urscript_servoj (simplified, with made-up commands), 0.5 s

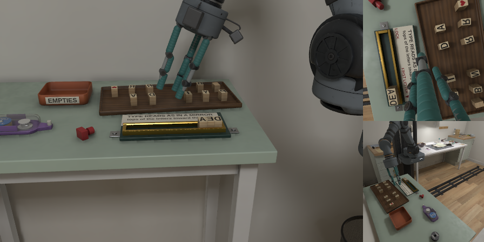R joints 13 55 23 111 17 52 -138, 447 -338 68, 37 4 -93, 53 -83 18, 41. Torso joints 696. Camera 516 408 342, -11 -89 -43, -99 11 2
servoj([0.2321, 0.9585, 0.3933, 1.9296, 0.2908, 0.9112, -2.4019])
rq_move(174)
set_torso([0.696])

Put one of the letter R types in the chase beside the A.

servoj([0.5040, 0.6175, 0.7189, 1.3344, 0.1127, 1.2072, -2.3778])
